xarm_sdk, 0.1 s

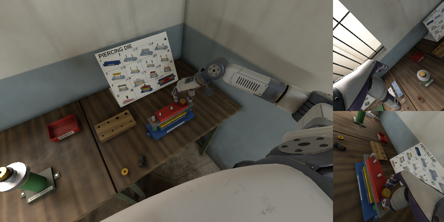R 501 -288 990, 2 0 -100, 59 81 2, 32, tips 15 23 124, 24 70 126, 7 70 125, -10 40 65, -22 39 59. L 357 514 1380, 0 0 -100, -100 0 0, 96, tips 15 12 123, 21 -106 124, 4 -106 125, -13 -107 122, -28 -104 102. Base. Head -24 53. Camera 117 -30 1514, 55 -24 -80, -41 -91 0
right.set_servo_cartesian([501.5, -287.5, 990.2, 179.1, 1.1, 143.7])
right.set_gripper_position(282)
right.move_thumb(15.1, 23.3, 124.5)
right.move_index(23.6, 70.3, 125.6)
right.move_middle(6.6, 70.0, 125.1)
right.move_ring(-9.6, 40.3, 64.7)
right.move_little(-21.6, 39.4, 58.7)
left.set_servo_cartesian([357.3, 514.5, 1379.9, 180.0, 0.0, -90.0])
left.set_gripper_position(850)
left.move_thumb(15.0, 12.0, 123.1)
left.move_index(21.1, -105.7, 124.2)
left.move_middle(4.0, -106.2, 125.3)
left.move_ring(-12.5, -106.9, 121.5)
left.move_little(-28.1, -104.4, 102.2)
base.move(0.0, 0.0, 0.0)
head.move(-24.1, 53.3)

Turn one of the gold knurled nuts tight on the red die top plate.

right.set_servo_cartesian([501.8, -286.5, 988.2, 179.1, 1.1, 160.2])
right.set_gripper_position(283)
right.move_thumb(15.2, 23.2, 124.5)
right.move_index(23.6, 70.5, 125.6)
right.move_middle(6.7, 70.1, 125.0)
right.move_ring(-9.6, 40.4, 65.6)
right.move_little(-21.5, 39.4, 59.0)
left.set_servo_cartesian([357.5, 514.5, 1379.8, 180.0, 0.0, -90.0])
